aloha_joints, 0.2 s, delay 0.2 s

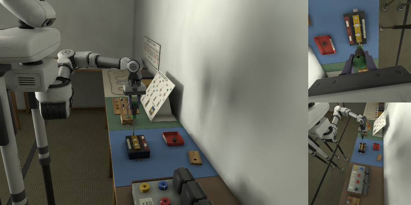R joints -97 108 80 119 69 89 56, 577 226 230, 1 -1 -100, -98 -18 -1, 31. Torso joints 665. Base. Camera 491 -907 709, 16 92 -37, 99 -14 7
[-1.698, 1.893, 1.395, 2.082, 1.201, 1.547, 0.974, 0.28, 0.665, 0.000, 0.000, 0.000]

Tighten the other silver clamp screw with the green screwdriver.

[-1.706, 1.891, 1.387, 2.102, 1.204, 1.548, 0.052, 0.20, 0.665, 0.000, 0.000, 0.000]
